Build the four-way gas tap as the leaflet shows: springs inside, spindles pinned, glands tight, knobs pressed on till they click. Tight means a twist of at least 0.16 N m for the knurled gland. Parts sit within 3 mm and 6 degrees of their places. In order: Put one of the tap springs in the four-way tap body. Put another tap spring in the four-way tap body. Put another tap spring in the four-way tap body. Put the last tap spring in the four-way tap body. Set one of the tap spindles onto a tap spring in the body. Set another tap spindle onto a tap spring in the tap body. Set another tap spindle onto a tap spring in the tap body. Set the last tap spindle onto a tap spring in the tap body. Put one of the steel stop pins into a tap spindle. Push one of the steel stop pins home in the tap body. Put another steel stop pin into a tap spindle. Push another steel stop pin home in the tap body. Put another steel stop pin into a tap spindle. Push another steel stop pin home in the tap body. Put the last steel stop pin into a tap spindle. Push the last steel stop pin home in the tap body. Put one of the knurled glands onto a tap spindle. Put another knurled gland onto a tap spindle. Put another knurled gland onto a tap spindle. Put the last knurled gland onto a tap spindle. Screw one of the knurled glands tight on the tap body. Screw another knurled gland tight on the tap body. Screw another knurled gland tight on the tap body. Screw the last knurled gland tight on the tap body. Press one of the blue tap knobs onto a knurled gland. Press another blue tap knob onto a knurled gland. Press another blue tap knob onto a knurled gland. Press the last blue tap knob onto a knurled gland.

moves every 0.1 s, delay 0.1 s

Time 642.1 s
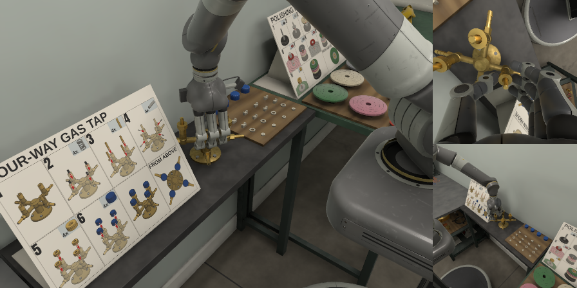C537 R497651459499600499521499402024t500476676i530518677m500524678r470520677e524523384

R501501498500536500500m500495498
R502500498499535500500
R501500498499535500500
R500501498500535500500
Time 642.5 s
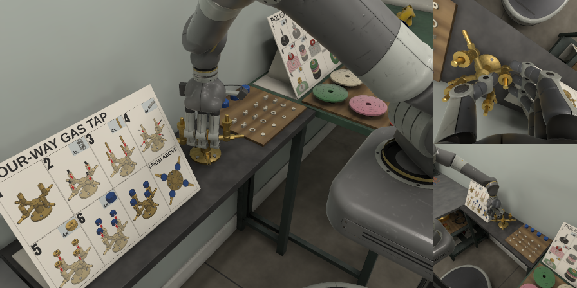C537 R497651459498600500468499405024t500476676i530518677m500524678r470520677e523526382

R500501498500535500500e494509491
R500501498499535500500
R500500498499535500500
R500500498500535500500
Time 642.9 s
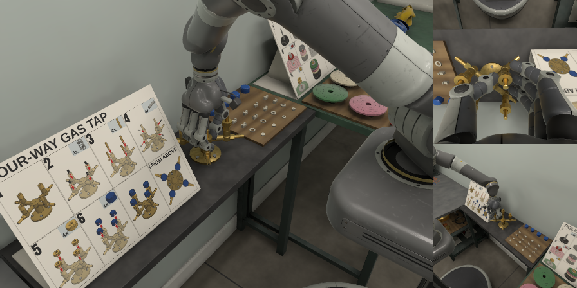C537 R497651459499600500424499436024t500476676i530518677m500524678r470520677e520529379

R499501498500535500500
R499501498499535500500
R499500499499535500500
R499500500500535500500
